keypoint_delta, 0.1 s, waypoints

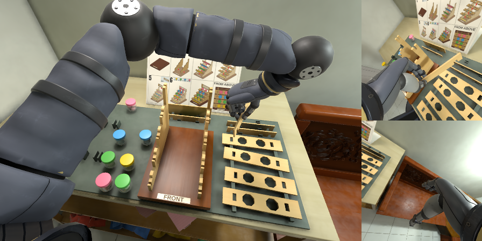R 554 227 71, 0 100 0, 38 0 93, 96, tips 15 -12 123, 21 106 124, 4 106 125, -13 107 122, -28 104 102. L 174 355 366, 14 99 -2, 82 -13 -56, 0, tips 15 -39 124, 24 -54 125, 6 -53 125, -10 -42 56, -22 -42 51. Base. Head 22 46. Camera 1374, 0 72 69, 100 0 0

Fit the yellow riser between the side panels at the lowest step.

R500500499 L459490441505500528499500508t501488496i499506498m499506497r500500500l500500500 E497500
